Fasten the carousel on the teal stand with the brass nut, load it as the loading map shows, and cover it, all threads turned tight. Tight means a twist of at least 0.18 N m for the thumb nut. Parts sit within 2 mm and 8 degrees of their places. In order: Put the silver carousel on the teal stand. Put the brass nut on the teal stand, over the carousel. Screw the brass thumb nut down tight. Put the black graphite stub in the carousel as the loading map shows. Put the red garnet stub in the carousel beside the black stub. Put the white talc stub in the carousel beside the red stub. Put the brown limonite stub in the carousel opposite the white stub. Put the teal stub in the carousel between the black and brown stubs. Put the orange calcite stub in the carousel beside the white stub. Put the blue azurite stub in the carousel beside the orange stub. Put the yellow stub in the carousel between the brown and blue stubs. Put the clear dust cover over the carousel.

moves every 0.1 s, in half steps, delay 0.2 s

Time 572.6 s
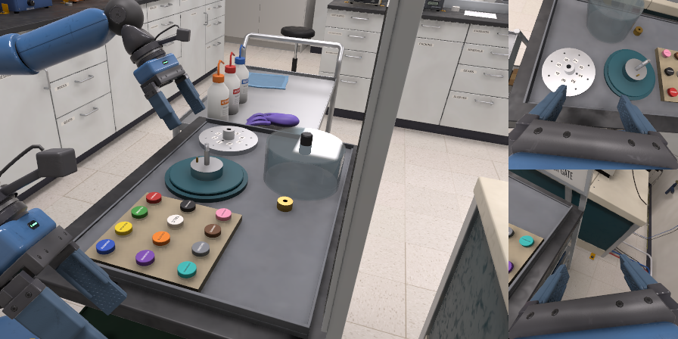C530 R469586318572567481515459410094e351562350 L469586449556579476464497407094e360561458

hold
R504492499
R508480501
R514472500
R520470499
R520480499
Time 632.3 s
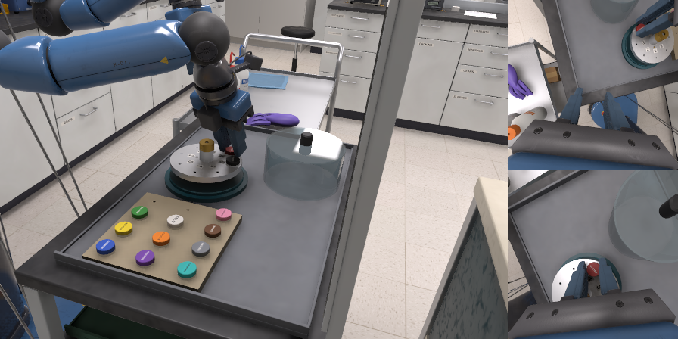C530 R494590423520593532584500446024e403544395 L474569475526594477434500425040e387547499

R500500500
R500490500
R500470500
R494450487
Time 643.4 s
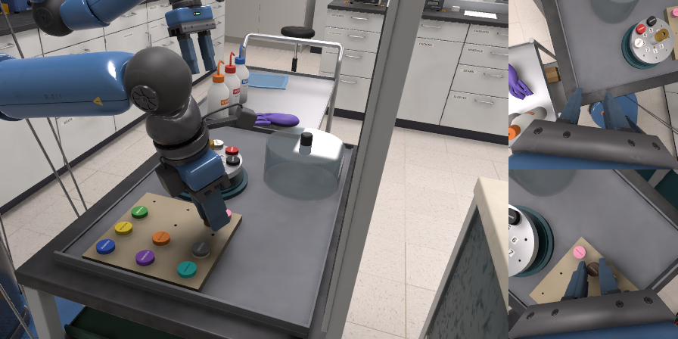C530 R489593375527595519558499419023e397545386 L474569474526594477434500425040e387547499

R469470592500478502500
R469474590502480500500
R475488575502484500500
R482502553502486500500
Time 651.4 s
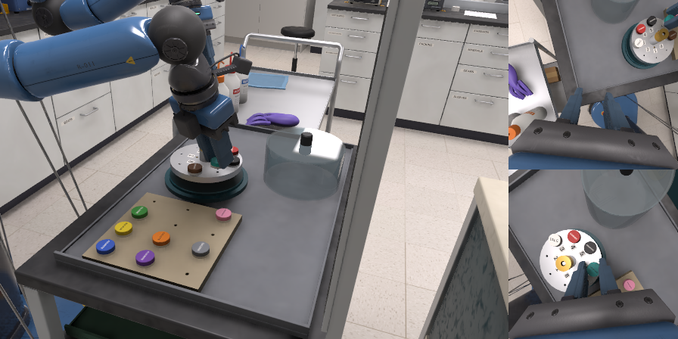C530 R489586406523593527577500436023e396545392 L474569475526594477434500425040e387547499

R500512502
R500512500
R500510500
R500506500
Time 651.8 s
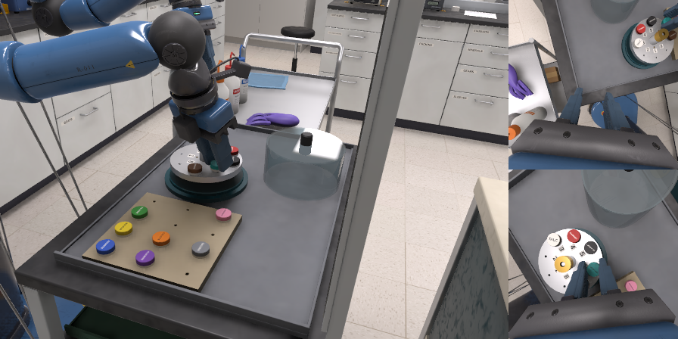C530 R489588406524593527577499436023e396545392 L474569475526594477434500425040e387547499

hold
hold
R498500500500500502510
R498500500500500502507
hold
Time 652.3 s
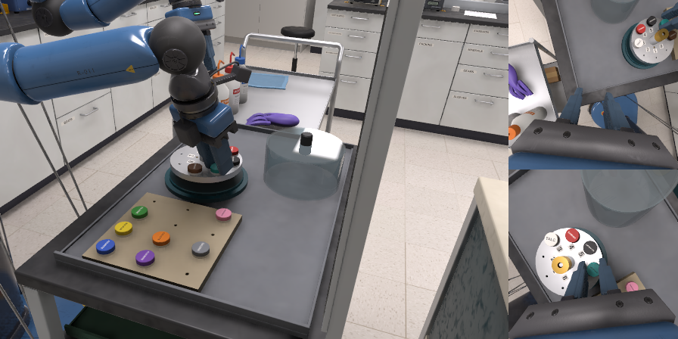C530 R489590406524593527577500436023e396545392 L474569475526594477434500425040e387547499

hold
hold
hold
R500490500
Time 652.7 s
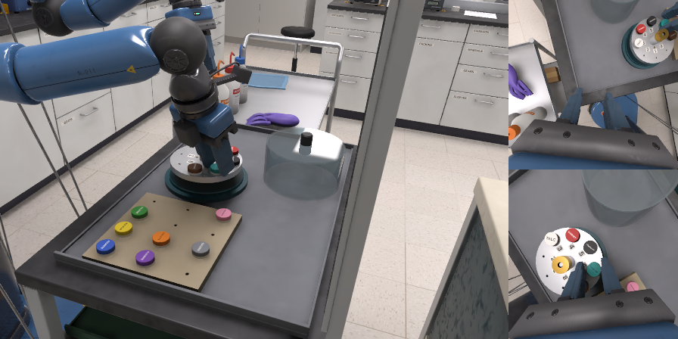C530 R489590406523593528577500436030e396545392 L474569475526594477434500425040e387547499

R502476500
R493474483500506500500
R479486453500516500500
R464498422498526500504
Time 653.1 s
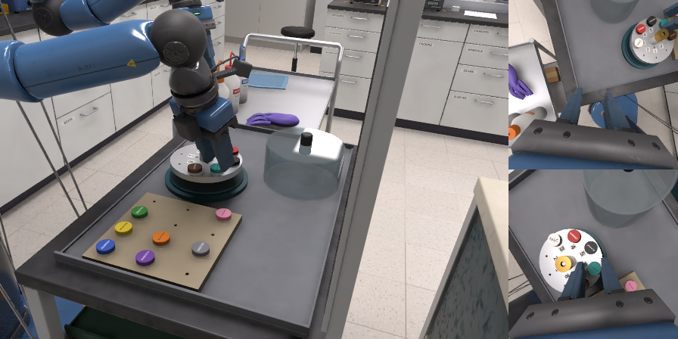C530 R489588406523593528577500436030e396545392 L474569475526594477434500425040e387547499

R457500401498534502500
R454504394498536502500
R454512394498536502500
R458520405498532502500
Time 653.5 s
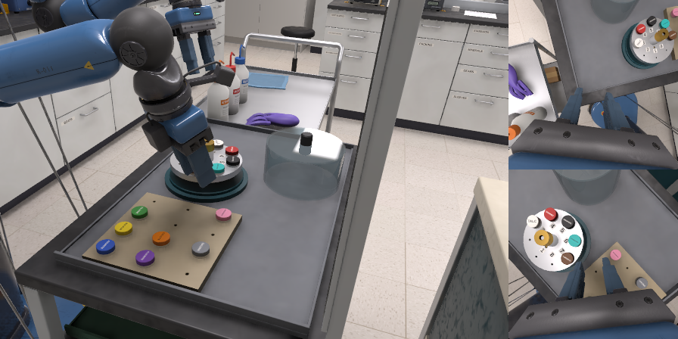C530 R482586391527594523564500423034e389547390 L474569475526594477434500425040e387547499

R469526426498524502500
R478526451498516502500
R488520475498510500500
R496512488
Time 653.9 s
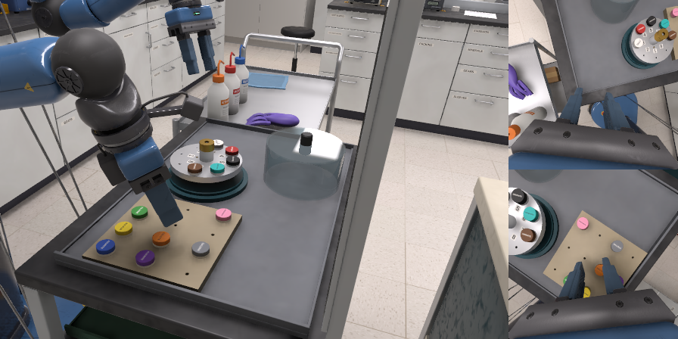C530 R473590370530594515543501410034e382547390 L474569475526594477434500425040e387547499

hold
hold
hold
R500510498
R499522496
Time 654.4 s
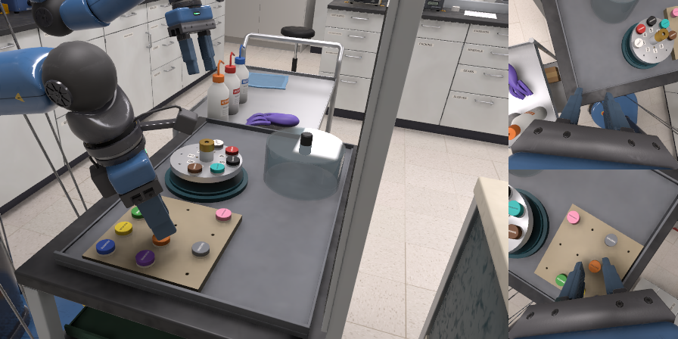C530 R472593367530594514540500408034e381547391 L474569475526594477434500425040e387547499

R500524498
R500520500500500500482
R500512500
R500506500
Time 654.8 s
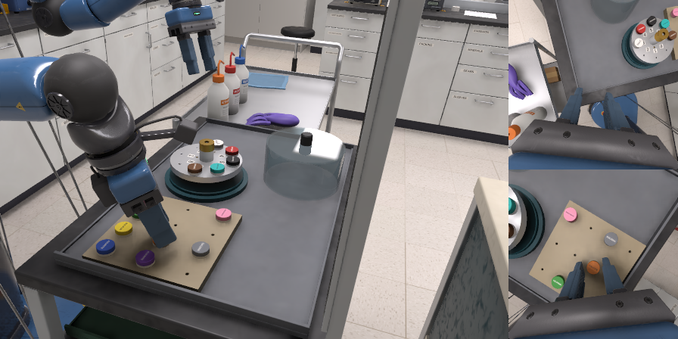C530 R472596367530594514540500408034e381547391 L474569475526594477434500425040e387547499

hold
hold
hold
hold
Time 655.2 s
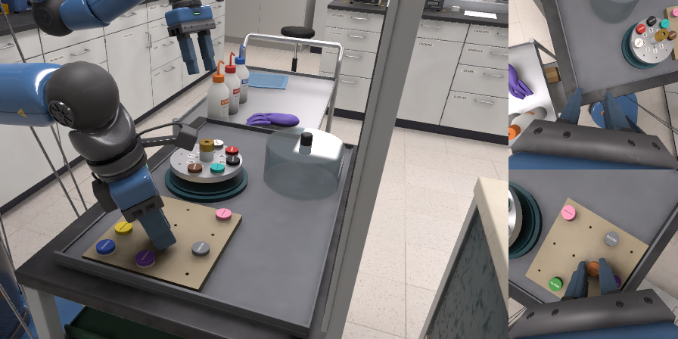C530 R472598367530594514540500408023e381547391 L474569475526594477434500425040e387547499

R500486500500500500504
R496468503
R486452516500498500500
R475444534500496500500
R466444556500496500500
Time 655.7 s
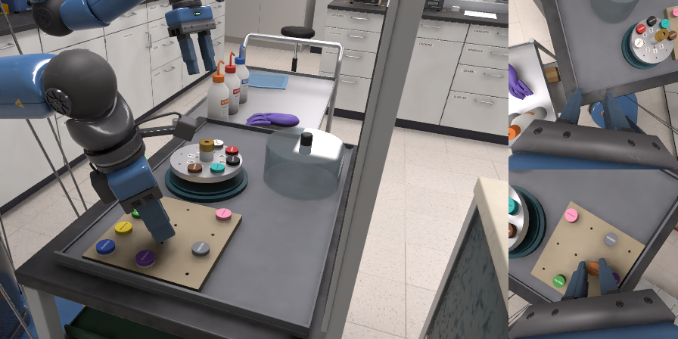C530 R471593367531594513540500408023e381547391 L474569474526594477434500425040e387547499

R460450573500494500500
R467466588500492500500
R480482598500490502500
R494492606502490502500
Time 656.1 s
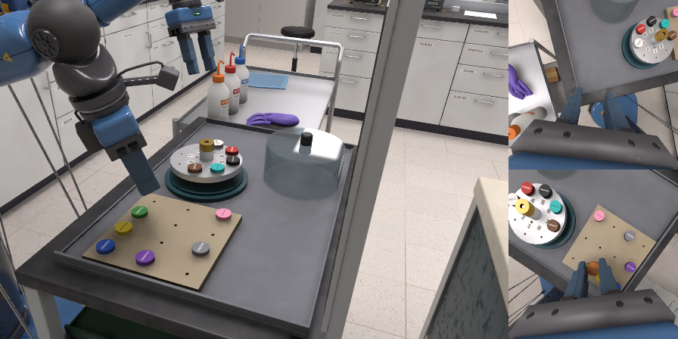C530 R464582380530594514544499410023e373547394 L474569475526594477434500425040e387547499

R504498609502490500500
R517504611502490500500
R528504607502490500500
R543506599502490500500
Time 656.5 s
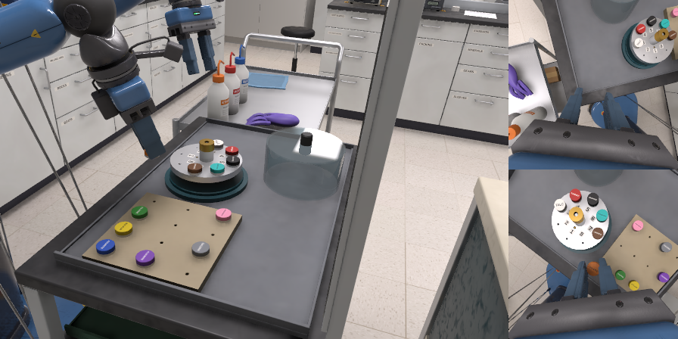C530 R462580401529594516549499413023e369547392 L474569475526594477434500425040e387547499

R553510587502492500500
R552514565502494500500
R543516544500496500500
R528516526
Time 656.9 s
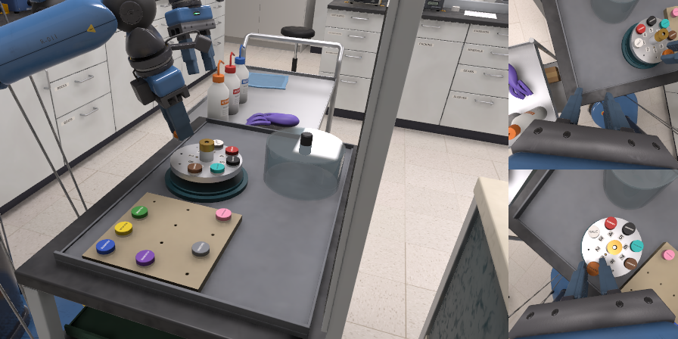C530 R472582424527594518556500417023e379547393 L474569475526594477434500425040e387547499

R514510512
R503508504
R500506500
hold
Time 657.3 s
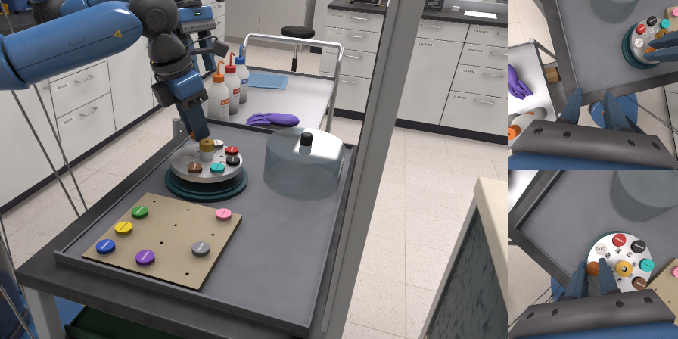C530 R477585429527594518557500418023e386547395 L474569475526594477434500425040e387547499

hold
hold
R500500500
hold
hold
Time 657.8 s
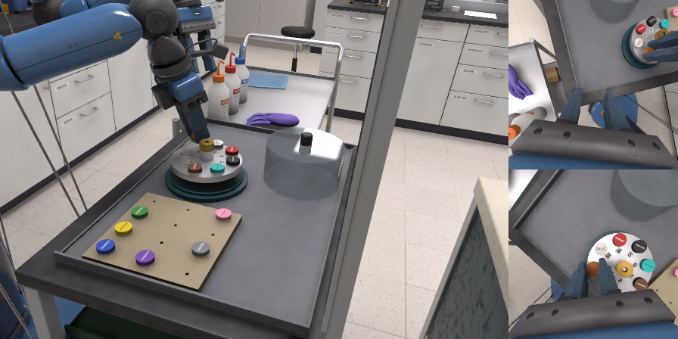C530 R477586429527594519557500418023e386547395 L474569475526594477434500425040e387547499

R498504500
R498508500
R498510498
R500512498
R500512500
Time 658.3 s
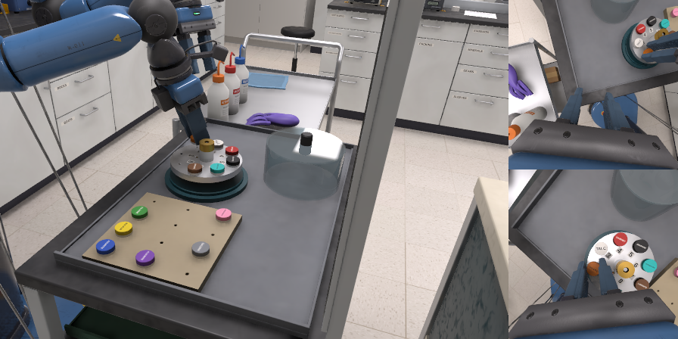C530 R477587429527594519557500418023e386547395 L474569475526594477434500425040e387547499

R500510500
R500506500
hold
hold
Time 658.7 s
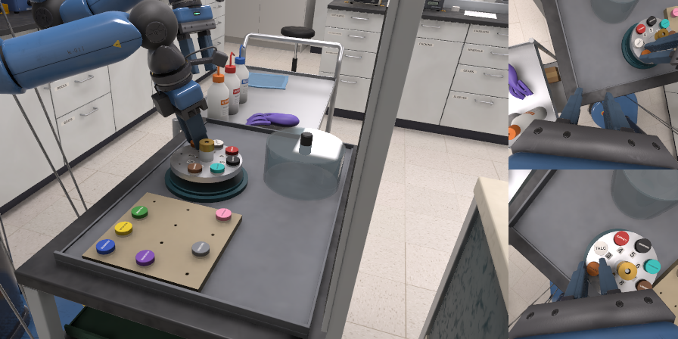C530 R477590428527594519557500418023e386547395 L474569475526594477434500425040e387547499

R498500500500498500510
R498500500500498500507
hold
hold
hold
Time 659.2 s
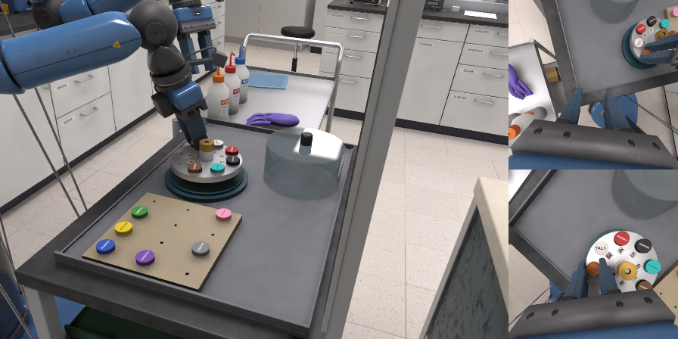C530 R477590428527594519557500418023e385547395 L474569475526594477434500425040e387547499

hold
R502492500
R502478500
R487476492
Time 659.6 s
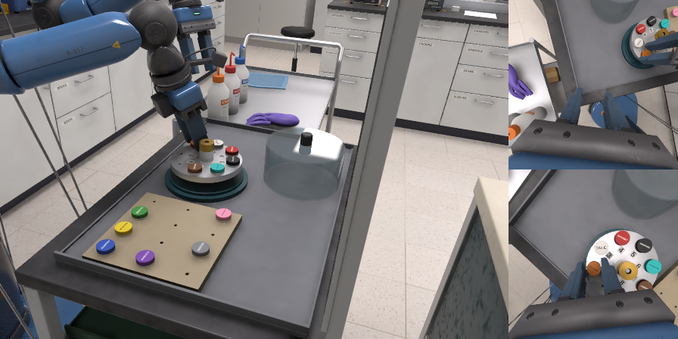C530 R477590428527594519557500418030e385547395 L474569475526594477434500425040e387547499

R458488476
R437500455500500500504
R426504436
R428506422500498502500
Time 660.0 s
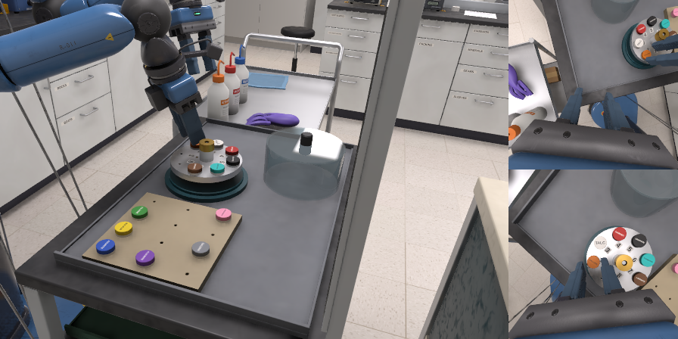C530 R475586427527594519557500418030e382547393 L474569475526594477434500425040e387547499

R436508410
R449508400
R458508395
R466510392498498502500
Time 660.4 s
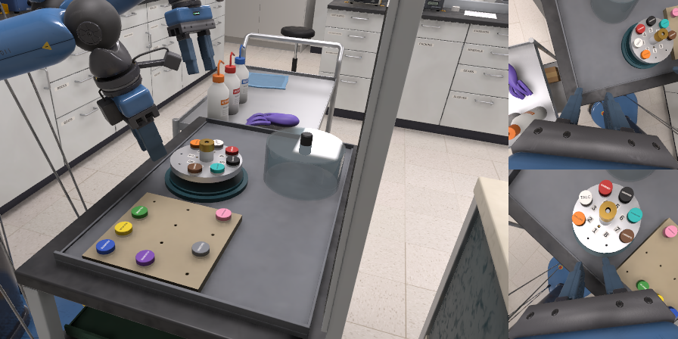C530 R458587409526594519558500419034e364546391 L474569474526594477434500425040e387547499

R473510389
R487508389
R506506390496498501500
R518508402
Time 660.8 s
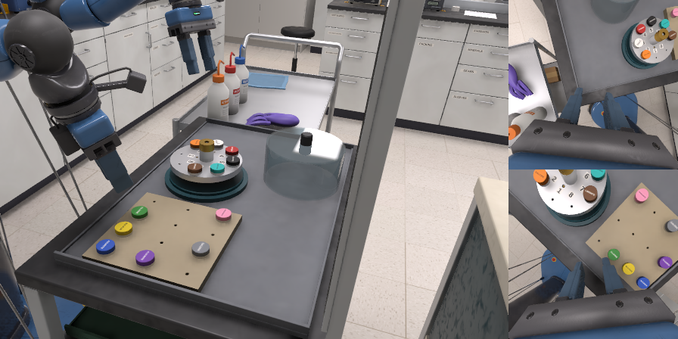C530 R450589386526595520559501419034e359545398 L474569475526594477434500425040e387547499

R521512422
R518512447498500502500
R510510470
R504506487
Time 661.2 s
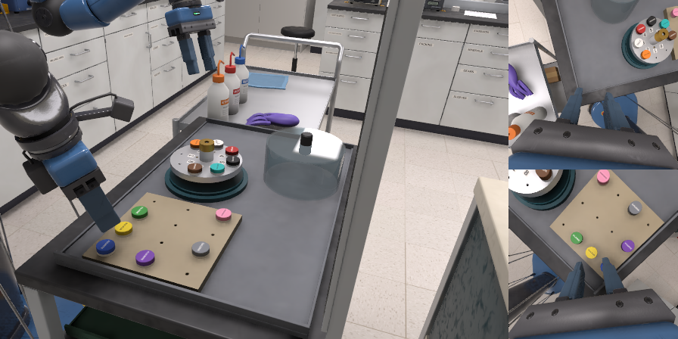C530 R452591366525595519560500420034e370547397 L474569475526594477434500425040e387547499

hold
hold
hold
hold
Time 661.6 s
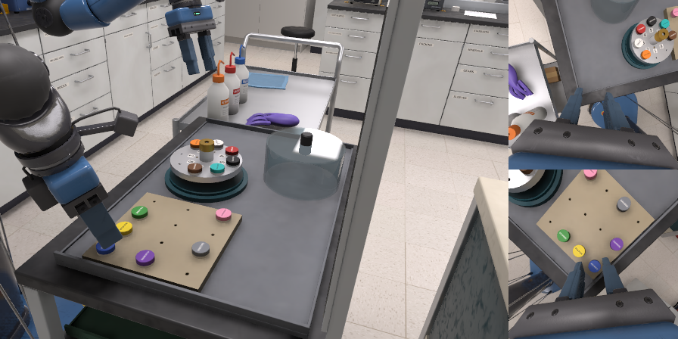C530 R453593362525595519560500420034e373547395 L474569475526594477434500425040e387547499

R500512500
R500524500
R500524500
R500520500500500500482
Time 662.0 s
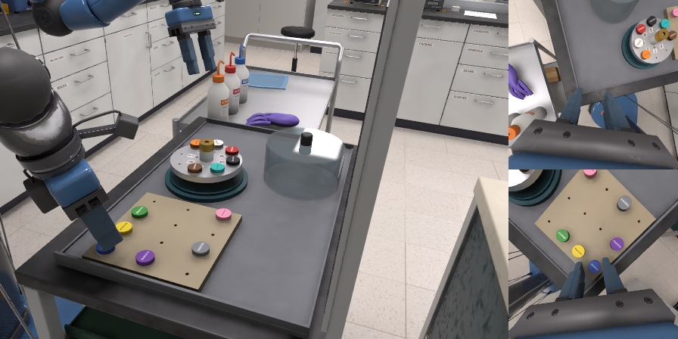C530 R453595362524595519560500420034e373547395 L474569475526594477434500425040e387547499

R500512500
R500506500
hold
hold
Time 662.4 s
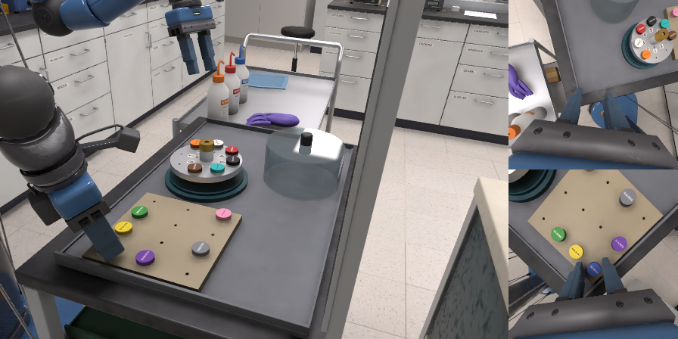C530 R453598362524595519560500420033e373547395 L474569475526594477434500425040e387547499

hold
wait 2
R500482500500500500504
R499464504
R496450525500496500500
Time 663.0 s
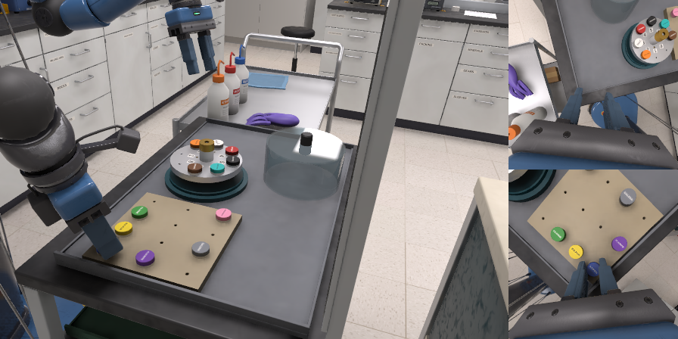C530 R453598362524595519560500420023e373547395 L474569475526594477434500425040e387547499

R494444552500490500500
R497450577500484500500
R502464595502482500500
R512482607502478500500
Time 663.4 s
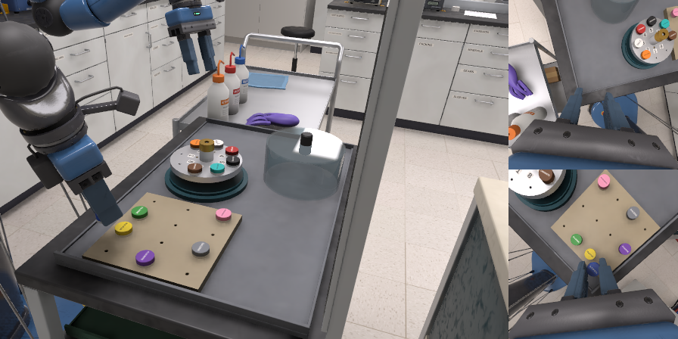C530 R453587369524595519563500423024e371547396 L474569474526594477434500425040e387547499

R523494612502476500500
R531500615502476500500
R537500612502476500500
R544500607502476500500
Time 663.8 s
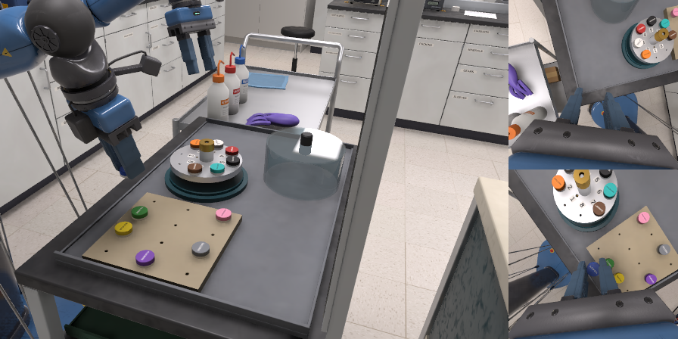C530 R456584393520595523575500434024e368547394 L474569475526594477434500425040e387547499

R551500600502478500500
R548504580502482500500
R541508557502486500500
R527510532502492500500
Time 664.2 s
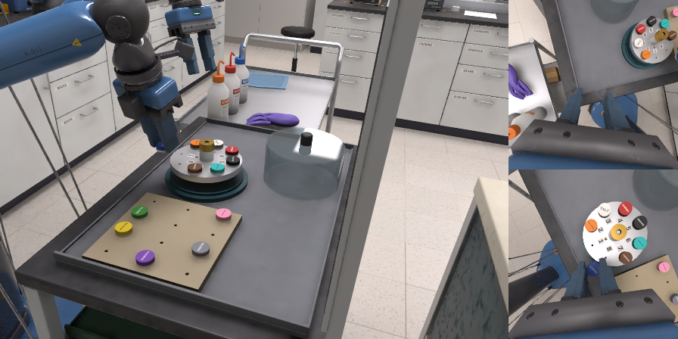C530 R466584415516595526585500448024e377547392 L474569475526594477434500425040e387547499

R515508516502496500500
R505508505
R500506500
hold
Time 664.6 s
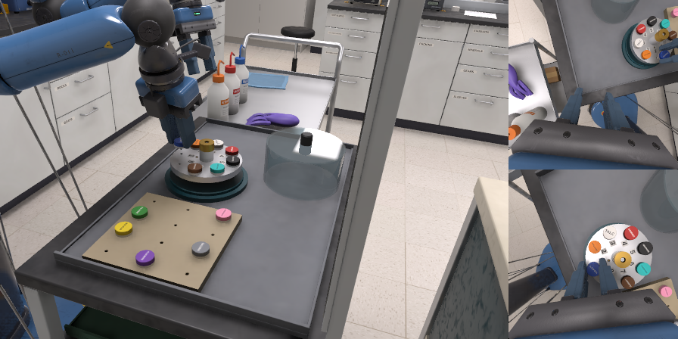C530 R471586421514595528588501453024e385547393 L474569475526594477434500425040e387547499

hold
hold
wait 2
R500504500
R502508502
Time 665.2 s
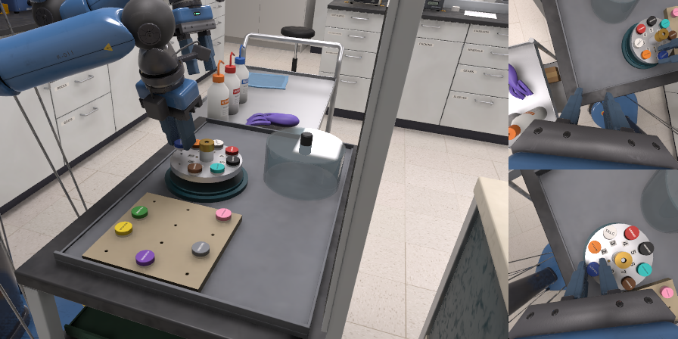C530 R470587421514595528588501453024e385547393 L474569475526594477434500425040e387547499

R500510502
R500510500
R500510500
R500512500
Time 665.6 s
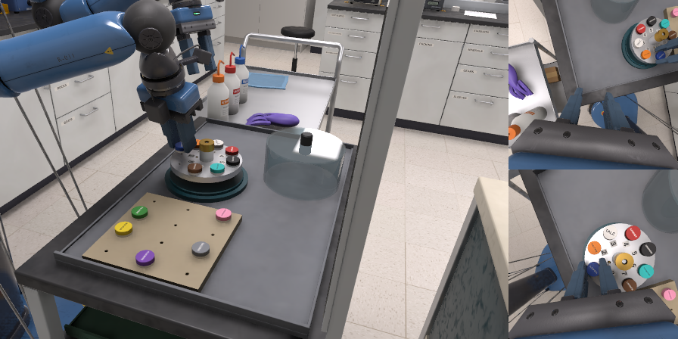C530 R471588421514595528588501453024e385547393 L474569475526594477434500425040e387547499

hold
hold
R500500500
hold
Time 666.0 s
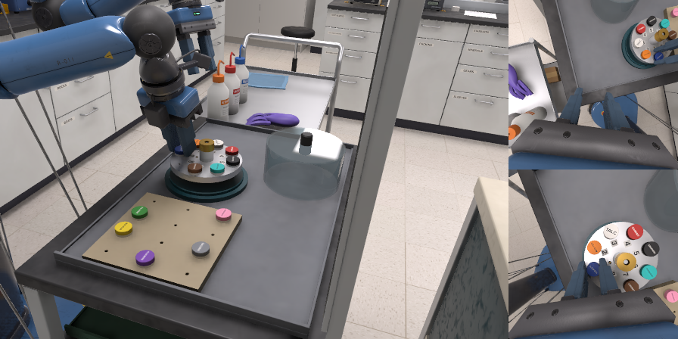C530 R471590421514595528588501453024e384547393 L474569475526594477434500425040e387547499

R500500500500500500510
R500500500500500500507
hold
hold
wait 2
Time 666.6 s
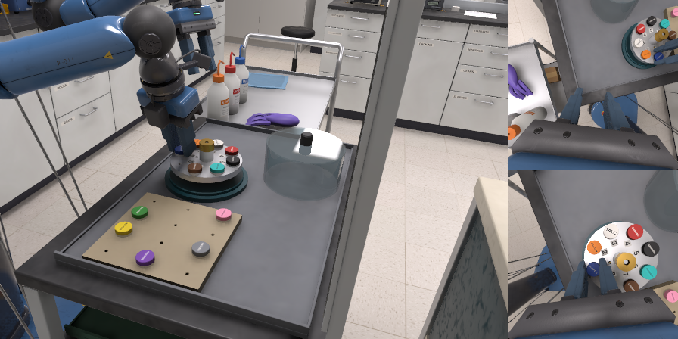C530 R471590421514595528588501453024e384547393 L474569475526594477434500425040e387547499

R500496500
R500484500
R497474496
R478482477500504500500
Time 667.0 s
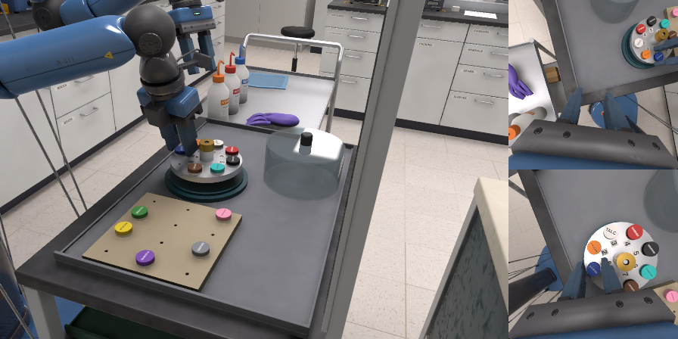C530 R471590421514595528588501453031e384547393 L474569475526594477434500425040e387547499

R458498452498510500504
R449506427498514500500
R450508408500514500500
R456510395500516500500
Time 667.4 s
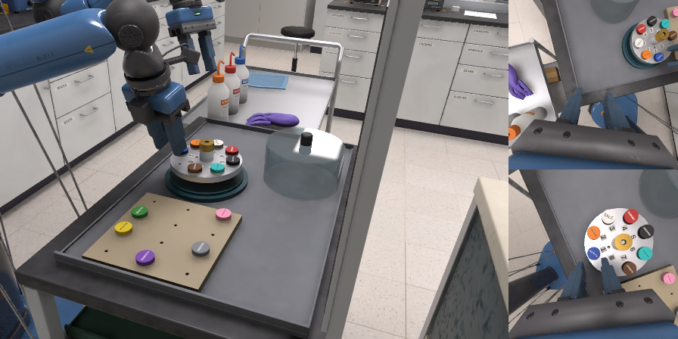C530 R465587414515595526586500449031e379547392 L474569475526594477434500425040e387547499

R467512390498518500500
R481510390498518500500
R492512394498516500500
R501514413498512500500
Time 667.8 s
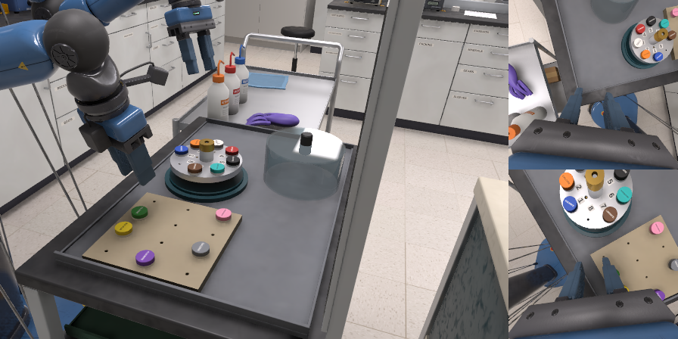C530 R456589391519595524579500438035e369547394 L474569474526594477434500425040e387547499

R506514432498510500500
R506512457
R505508479498502500500
R501504494
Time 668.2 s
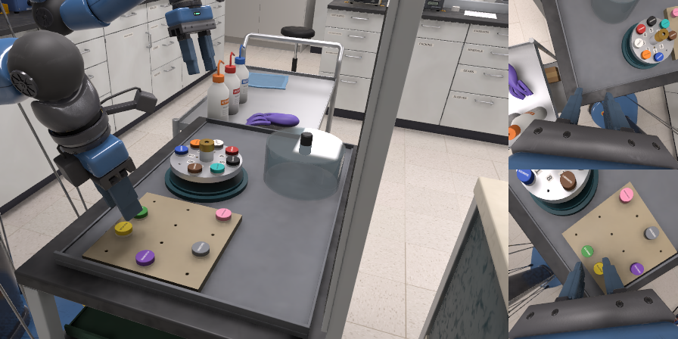C530 R456592374521595522573500431035e372547395 L474569475526594477434500425040e387547499

hold
R500500500
hold
hold
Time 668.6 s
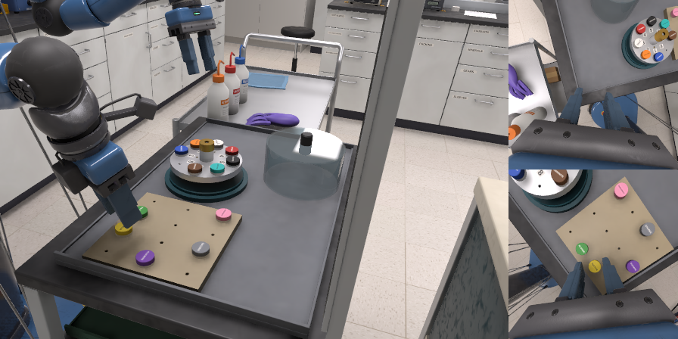C530 R457593372521595522573500431035e373547394 L474569475526594477434500425040e387547499

hold
R500512500
R500522500500502500500
R500524500
R500520500500500500482
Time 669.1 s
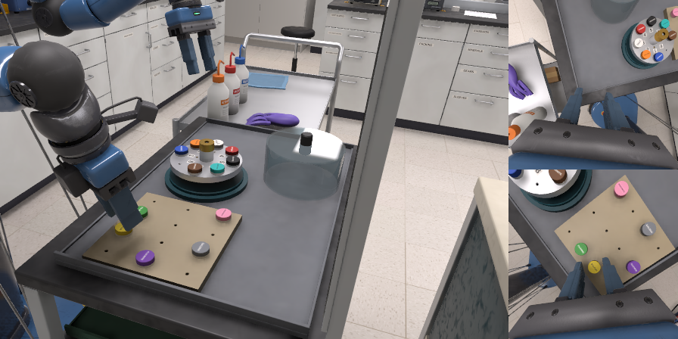C530 R457595372521595522572500431035e373547394 L474569475526594477434500425040e387547499

R500512500
R500504500
R500502500
hold
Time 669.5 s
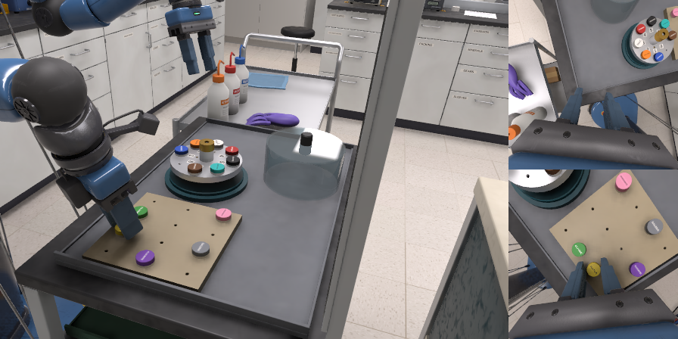C530 R457598372521595522572500431029e373547394 L474569475526594477434500425040e387547499

hold
hold
R500502500500500500504
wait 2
R500484500
R501466504500498500500
R511462531500482500500
